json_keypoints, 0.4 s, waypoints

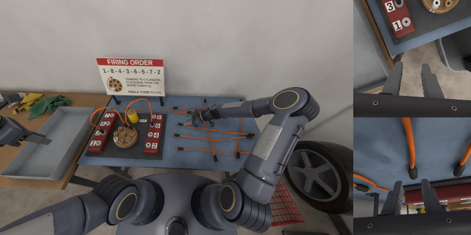R 504 -40 54, 15 70 -70, -98 21 0, 28. L 217 499 312, 18 -9 -98, -43 -90 0, 28. Base. Head 3 53. Camera 45 5 701, 60 3 -80, 5 -100 0
{"right": {"points": [485.8, -124.2, 138.0, 526.8, -45.3, 53.9, 480.2, -35.4, 53.9]}, "left": {"points": [195.2, 509.2, 429.5, 206.9, 477.3, 312.0, 227.7, 520.7, 312.1]}, "base": [0.0, 0.0, 0.000], "head": [0.049, 0.921]}

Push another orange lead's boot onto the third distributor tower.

{"right": {"points": [492.5, -93.0, 97.0, 532.4, -9.3, 17.1, 485.6, -0.4, 17.3]}, "left": {"points": [195.7, 509.0, 429.4, 207.4, 477.1, 311.9, 228.1, 520.5, 312.0]}}
